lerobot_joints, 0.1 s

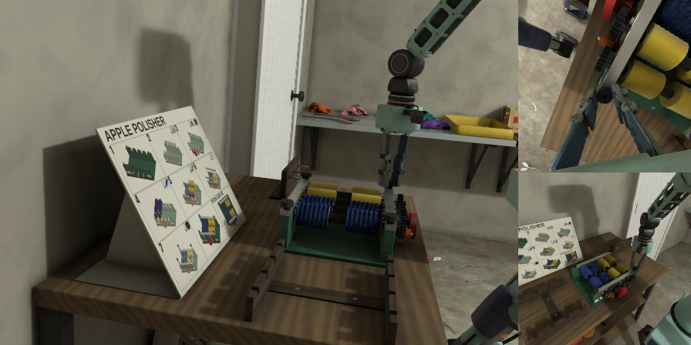R joints -9 17 -30 129 14 36 19, 370 -113 116, 0 0 -100, 77 64 0, 26. Torso joints 366. Base. Camera 473 1152 400, 17 -96 -23, -98 -20 7
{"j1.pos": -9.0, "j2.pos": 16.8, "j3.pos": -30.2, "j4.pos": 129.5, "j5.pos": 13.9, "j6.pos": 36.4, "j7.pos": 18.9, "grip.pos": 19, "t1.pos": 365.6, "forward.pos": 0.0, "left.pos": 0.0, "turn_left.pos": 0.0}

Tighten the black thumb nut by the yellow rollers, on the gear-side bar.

{"j1.pos": -16.1, "j2.pos": 18.4, "j3.pos": -38.8, "j4.pos": 129.4, "j5.pos": 19.4, "j6.pos": 37.2, "j7.pos": 42.4, "grip.pos": 13, "t1.pos": 365.3, "forward.pos": 0.0, "left.pos": -0.1, "turn_left.pos": 0.0}
